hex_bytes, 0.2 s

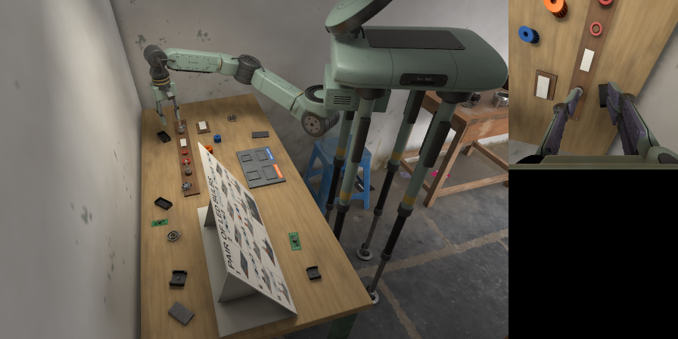R -357 659 1095, 1 100 0, -84 1 -54, 47. Base. Camera 1657, -2 65 76, 100 3 0

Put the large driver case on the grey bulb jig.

68791F9447F680C75F9BF800800800
